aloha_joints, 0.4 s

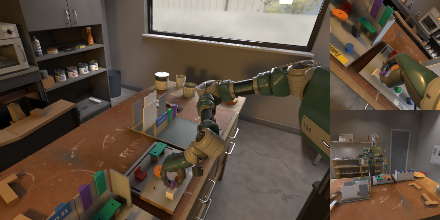R joints 63 32 -88 115 28 -93 99, 491 -33 85, -1 1 -100, 96 -29 -1, 12, tips 15 34 124, 24 61 125, 6 60 125, -10 43 56, -22 42 51. Torso joints 798. Base. Camera 536 458 656, -2 -87 -49, -100 0 2
[1.095, 0.567, -1.539, 1.999, 0.485, -1.632, 1.723, 0.12, 0.015, 0.034, 0.124, 0.024, 0.061, 0.125, 0.006, 0.060, 0.125, -0.010, 0.043, 0.056, -0.022, 0.042, 0.051, 0.798, 0.000, 0.000, 0.000]

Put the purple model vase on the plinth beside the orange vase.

[1.078, 0.569, -1.537, 1.979, 0.486, -1.602, 1.719, 0.00, 0.016, 0.046, 0.120, 0.023, 0.055, 0.123, 0.006, 0.055, 0.123, -0.010, 0.043, 0.056, -0.022, 0.042, 0.051, 0.798, 0.000, 0.000, 0.000]
